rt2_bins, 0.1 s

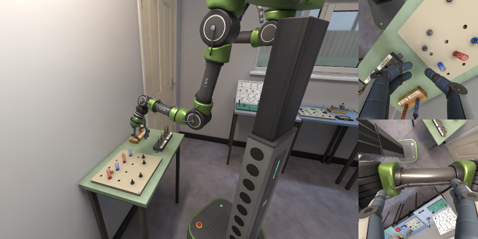R 249 -231 1642, 0 0 -100, 100 0 0, 126, tips 0 -75 146, 12 74 147, -12 74 147. L 480 388 976, -3 -11 -99, 23 97 -12, 25, tips 0 22 146, 12 -20 146, -12 -20 147. Base. Camera -365 775 1537, 70 -57 -43, -63 -78 2

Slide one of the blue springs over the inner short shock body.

0 128 128 128 128 128 128 0 128 128 128 128 128 128 128 128 128 125 145 125 128 128 128 204 128 128 128 128 128 128 128 128 128 128 128 128
